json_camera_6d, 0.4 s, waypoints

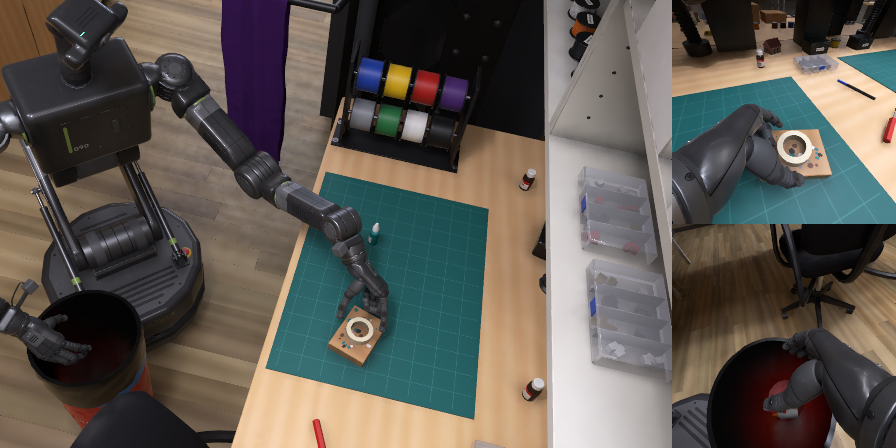R -651 274 1534, 24 8 97, 64 73 -22, 85, tips 15 -3 125, 21 97 126, 4 97 125, -13 97 121, -28 97 106. L 59 218 1402, -26 94 24, -95 -29 9, 58, tips 15 3 124, 14 -96 126, 6 -44 74, -10 -41 66, -22 -39 59. Camera 2030, 11 -62 -78
{"right": {"position": [-0.651, 0.274, 1.534], "rotation": [0.728, -0.674, -0.124, 0.641, 0.734, -0.225], "gripper": 0.085, "thumb": [0.015, -0.003, 0.125], "index": [0.021, 0.097, 0.126], "middle": [0.004, 0.097, 0.125], "ring": [-0.013, 0.097, 0.121], "little": [-0.028, 0.097, 0.106]}, "left": {"position": [0.059, 0.218, 1.402], "rotation": [-0.154, 0.200, -0.968, -0.953, -0.290, 0.092], "gripper": 0.058, "thumb": [0.015, 0.003, 0.124], "index": [0.014, -0.096, 0.126], "middle": [0.006, -0.044, 0.074], "ring": [-0.010, -0.041, 0.066], "little": [-0.022, -0.039, 0.059]}}

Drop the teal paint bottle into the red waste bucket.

{"right": {"position": [-0.632, 0.306, 1.495], "rotation": [0.747, -0.650, -0.138, 0.611, 0.754, -0.243], "gripper": 0.085, "thumb": [0.015, -0.003, 0.125], "index": [0.021, 0.096, 0.126], "middle": [0.004, 0.097, 0.125], "ring": [-0.012, 0.097, 0.122], "little": [-0.028, 0.097, 0.106]}, "left": {"position": [0.084, 0.075, 1.445], "rotation": [-0.062, 0.251, -0.966, -0.980, -0.197, 0.012], "gripper": 0.058, "thumb": [0.015, 0.003, 0.124], "index": [0.014, -0.096, 0.126], "middle": [0.006, -0.044, 0.074], "ring": [-0.010, -0.041, 0.066], "little": [-0.021, -0.040, 0.059]}}
